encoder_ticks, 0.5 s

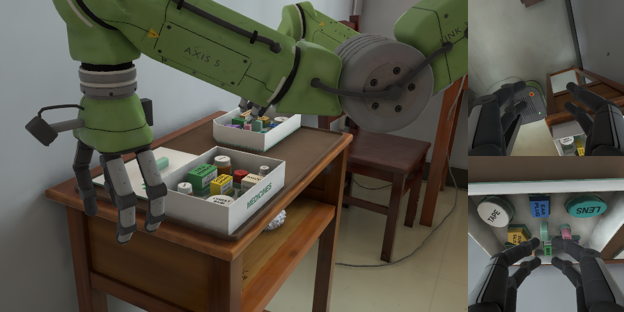R joints 10 -3 16 97 152 103 49, 550 -261 73, 44 0 -90, 0 100 0, 17, tips 18 -17 147, 18 16 147, -18 16 147, -18 -16 147. L joints 34 -22 64 72 118 150 -115, 389 402 130, 0 0 -100, 94 -34 0, 64, tips 18 40 147, 18 -40 147, -18 -40 146, -18 40 146. Torso joints 698. Base. Camera 30 767 405, 45 -81 -37, -87 -49 2
2162,2018,2230,3155,3781,3215,2604,17,18,-17,147,18,16,147,-18,16,147,-18,-16,147,2430,1795,2779,2862,3393,3757,738,64,18,40,147,18,-40,147,-18,-40,146,-18,40,146,698,0,0,2048

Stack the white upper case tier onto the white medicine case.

2164,2018,2219,3148,3793,3191,2611,17,18,-17,147,18,17,147,-18,16,147,-18,-17,147,2430,1795,2780,2862,3393,3757,738,64,18,40,147,18,-40,147,-18,-40,146,-18,40,146,698,0,0,2048
